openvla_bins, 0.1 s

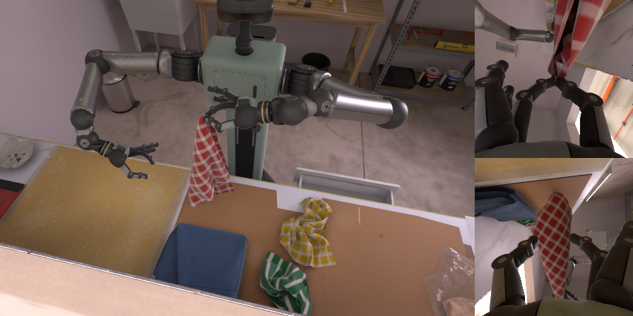R -351 41 1151, 84 46 28, 22 -78 59, 49, tips 0 -34 145, 23 103 129, 0 33 146, -23 103 129. L -78 -122 843, -95 0 33, -15 88 -45, 0, tips 0 12 144, 23 -78 145, 0 -1 145, -23 -78 145. Base. Camera 1979, 1 -61 -79

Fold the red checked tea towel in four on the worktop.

128 128 128 128 128 128 100 128 128 128 128 128 128 128 128 128 128 128 128 127 127 125 138 128 124 0 128 128 128 128 128 128 128 128 128 128 128 128 128 128 128
